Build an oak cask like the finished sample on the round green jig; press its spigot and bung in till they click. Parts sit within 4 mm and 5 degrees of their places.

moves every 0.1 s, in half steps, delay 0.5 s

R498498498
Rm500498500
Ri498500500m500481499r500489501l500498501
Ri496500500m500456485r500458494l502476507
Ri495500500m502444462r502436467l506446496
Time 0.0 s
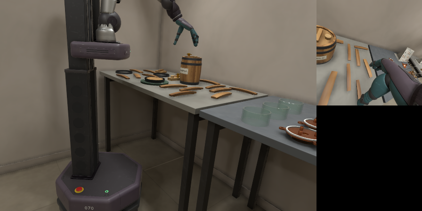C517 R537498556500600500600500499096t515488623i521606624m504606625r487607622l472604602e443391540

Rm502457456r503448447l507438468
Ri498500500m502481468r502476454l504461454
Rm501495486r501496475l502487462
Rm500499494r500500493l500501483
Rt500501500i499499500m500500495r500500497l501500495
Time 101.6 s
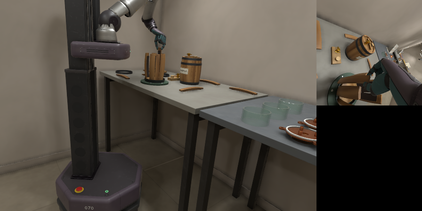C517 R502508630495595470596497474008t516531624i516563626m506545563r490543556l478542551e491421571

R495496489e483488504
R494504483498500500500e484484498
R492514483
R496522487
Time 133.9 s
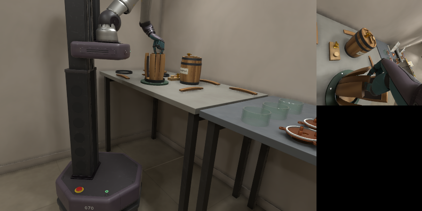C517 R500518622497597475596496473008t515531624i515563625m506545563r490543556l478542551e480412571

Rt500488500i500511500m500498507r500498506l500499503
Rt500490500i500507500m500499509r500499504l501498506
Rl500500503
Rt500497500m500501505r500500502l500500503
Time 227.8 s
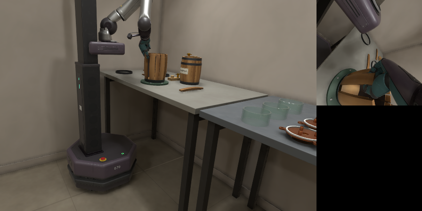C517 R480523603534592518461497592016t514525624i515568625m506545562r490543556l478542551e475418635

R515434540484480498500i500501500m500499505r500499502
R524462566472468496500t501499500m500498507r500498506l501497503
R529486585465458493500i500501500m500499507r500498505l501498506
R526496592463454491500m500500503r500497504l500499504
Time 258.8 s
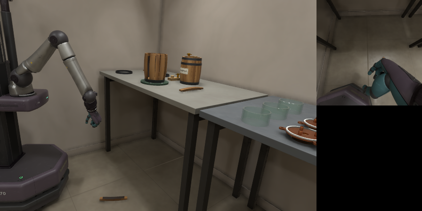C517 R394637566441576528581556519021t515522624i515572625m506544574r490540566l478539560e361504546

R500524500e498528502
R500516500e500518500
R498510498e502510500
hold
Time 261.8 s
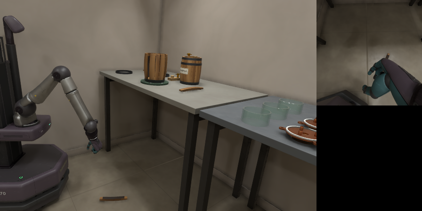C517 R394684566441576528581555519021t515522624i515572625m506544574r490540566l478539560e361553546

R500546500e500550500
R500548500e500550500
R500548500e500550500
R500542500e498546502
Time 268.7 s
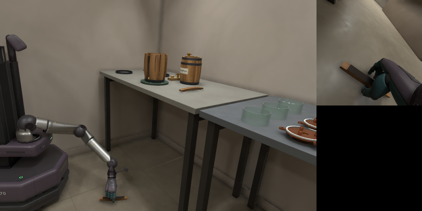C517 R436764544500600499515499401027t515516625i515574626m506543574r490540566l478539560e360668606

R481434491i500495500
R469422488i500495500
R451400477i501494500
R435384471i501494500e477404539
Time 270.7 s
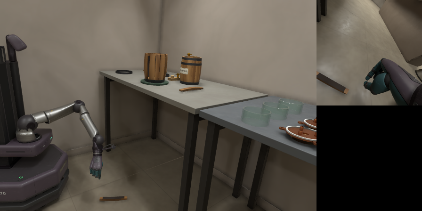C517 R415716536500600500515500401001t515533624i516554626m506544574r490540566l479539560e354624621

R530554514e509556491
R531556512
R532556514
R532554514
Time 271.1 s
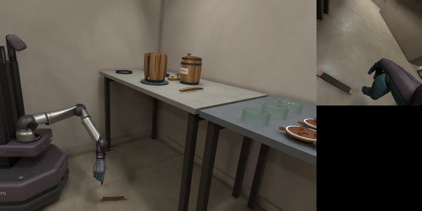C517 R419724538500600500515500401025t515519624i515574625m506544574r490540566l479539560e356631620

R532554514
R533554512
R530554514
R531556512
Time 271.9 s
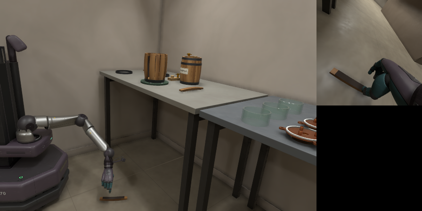C517 R431744543500600500515500401026t515519624i515575625m506544574r490540566l479539560e360650615

R500544500e494540483
Re497520492
hold
hold
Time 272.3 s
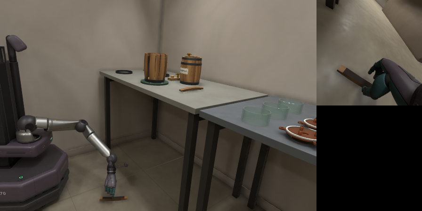C517 R435757545500600500515500401026t515519624i515575625m506544574r490540566l479539560e362659610

hold
Rt500506500i500495500
R500500500
Ri500495500
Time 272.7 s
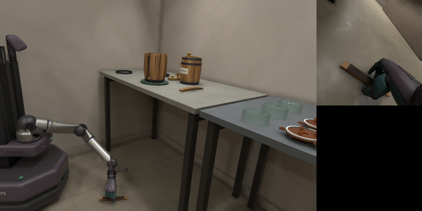C517 R435764545500600500515500401026t515519624i515575625m506544574r490540566l479539560e361666606

Rt500505500i500495500
Rt500504500i500495500
Rt500504500i500495500
Rt500504500i500495500
Rt500505500i500495500
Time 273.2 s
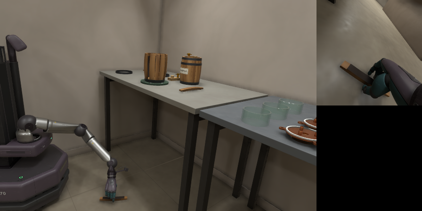C517 R435764545500600500515500401019t515523624i515571625m506544574r490540566l479539560e361666606

Rt500501500i500498500
Rt500507498i501492498m500500499r500500499l500500499
Rt501513496i502486495m500500497r500500497l501500497
Rt502517494i503483494
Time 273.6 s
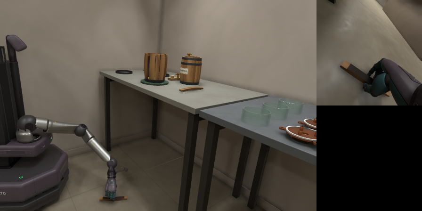C517 R435764545500600500515500401012t515528625i515566626m506544574r490540566l479539560e361666606

Rm500500497r500500497
Rt502518495i503483495m500500497r500500497l501500497
R500494500m500500497
R500488500m500500497r500500497
R500480500i502483494m500500497r500500497l500500498
R500474500
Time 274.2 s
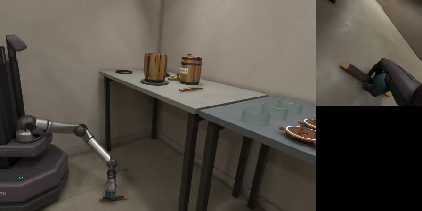C517 R435764545500600500515500401009t515529624i515563625m506544572r490540564l479539557e361666606

R498460500m500500497r500501497l500501498
R498446500
R498436500t502518494m500500497l500501499
R494432497
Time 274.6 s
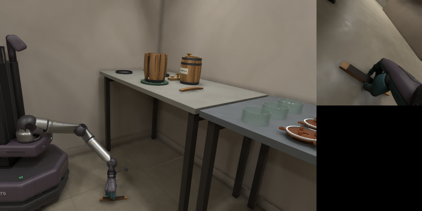C517 R435764545500600500515500401009t515530624i516563626m506544569r491540561l480539555e361666607

R485428494m500501498r499501499l500501499e493452525
R475424489
R464420483
R454418480r500502499l500501500
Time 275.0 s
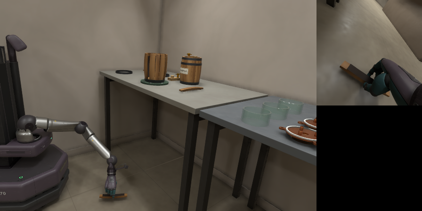C517 R435757545500600500515500401009t515529624i515563626m506544565r491540557l479540552e361661609

R449416477
R447416477
R447418475e482430518
R447420477e480434516
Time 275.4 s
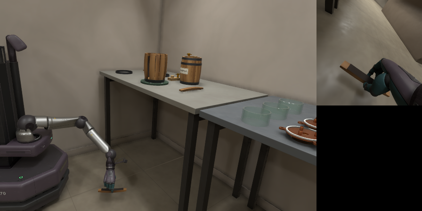C517 R433745544500600500515500401009t515530624i515563626m507545563r490541557l479541551e360652614

R453426478
R460438483
R473462488
hold
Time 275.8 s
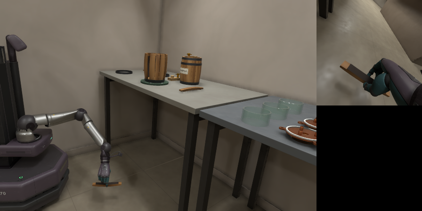C517 R424730540500600500515500401009t515530624i515563626m507545563r490543556l478542551e358638618

hold
hold
hold
R500496500
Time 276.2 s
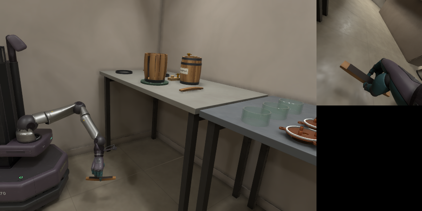C517 R416716536500600500515500401009t515530624i515563626m507545563r490543556l478542551e354626621

R500490500e500494500
R500482500e500486500
R500474498e502476500
R500466498e502468500
R500458498e502460498
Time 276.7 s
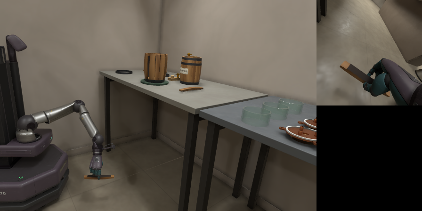C517 R414714536500600500515500401009t515530624i515563626m507545563r490543556l478542551e353624621

R500454500e500454500
R500446500e500448500
R498438500e498442500
R498440500e498446500
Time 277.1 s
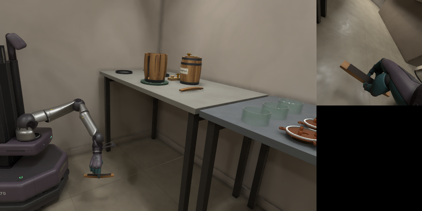C517 R414711536500600500515500401009t515530624i515563626m507545563r490543556l478542551e353621621

R498446500e498452500
R500454500e500458500
R500454500e500458500
R500456500e502458500
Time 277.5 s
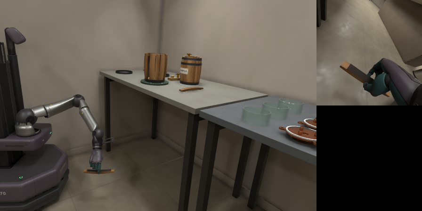C517 R414702536500600500515500401009t515530624i515563626m507545563r490543556l478542551e353613621

R500454500e502454500
R500448498e502450500
R500444498e500446500
R498446498e500450500
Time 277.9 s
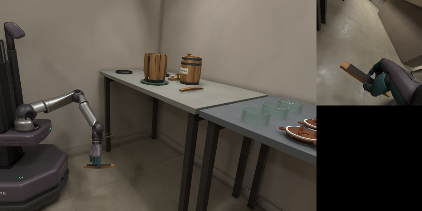C517 R414693536500600500515500401009t515530624i515563626m507545563r490543556l478542551e353604621

R498448500e500450500
R498450500e500450500
R500450500e500452500
R500452500e500454500
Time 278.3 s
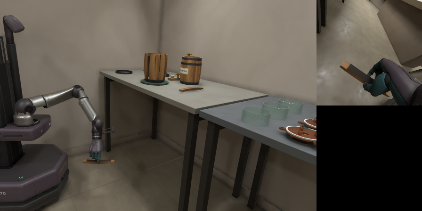C517 R414684536500600500515500401009t515530624i515563626m507545563r490543556l478542551e353595621

R500452498e500454500
R500452500e500454500
R498450498e500454500
R498454500e500456500
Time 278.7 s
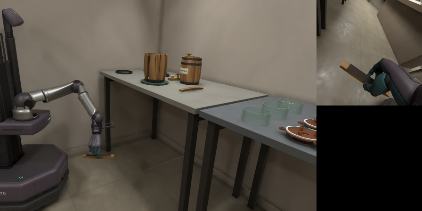C517 R414675536500600500515500401009t515530624i515563626m507545563r490543556l478542551e353586621

R498454500e500456500
R500454500e500456500
R500456498e502456500
R500452498e502454498
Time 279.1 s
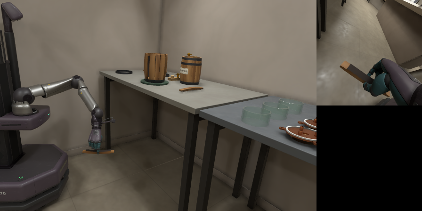C517 R414666536500600500515500401009t515530624i515563626m507545563r490543556l478542551e353577621

R498452498e502454500
R498448500e500450500
R498446500e500448500
R500446500e500448500
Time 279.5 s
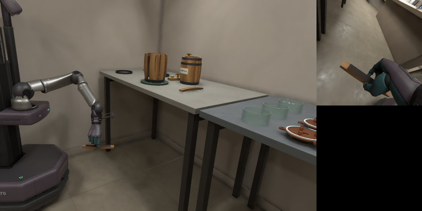C517 R414658536500600500515500401009t515530624i515563626m507545563r490543556l478542551e353569621

R500448498e502450500
R500448498e500450500
R498450498e500452500
R498452500e500454500
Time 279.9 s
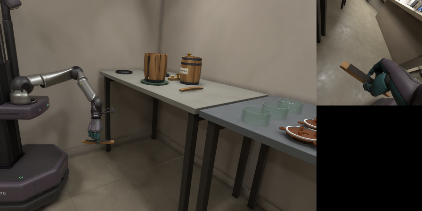C517 R414649536500600500515500401009t515530624i515563626m507545563r490543556l478542551e353561621

R498450500e500452500
R500448500e500452500
R500452498e502454500
R498450498e502452500
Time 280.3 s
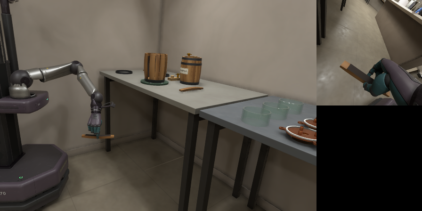C517 R414640536500600500515500401009t515530624i515563626m507545563r490543556l478542551e353551621

R498446498e500448500
R498448500e500450500
R500450500e500452500
R498456500e502456498
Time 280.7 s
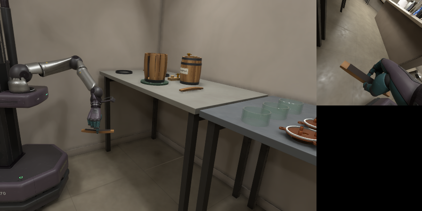C517 R414631536500600500515500401009t515530624i515563626m507545563r490543556l478542551e353542621

R498462498e504460499
R498470498e504468499
R500478498
R498486498
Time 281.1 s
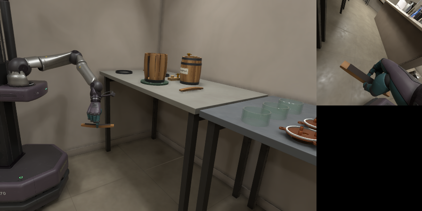C517 R414622536500600500515500401009t515530624i515563626m507545563r490543556l478542551e353533621

hold
hold
hold
hold
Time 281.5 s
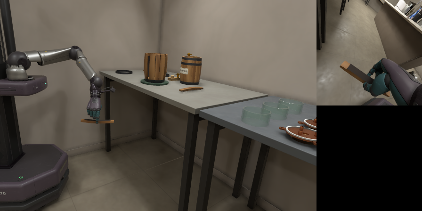C517 R414616536500600500515500401009t515530624i515563626m507545563r490543556l478542551e353526621

R500496500
R500490500e500492500
R500480500e500480500
R498470498e502470498
R498460498e502460498
R498448498e500452500
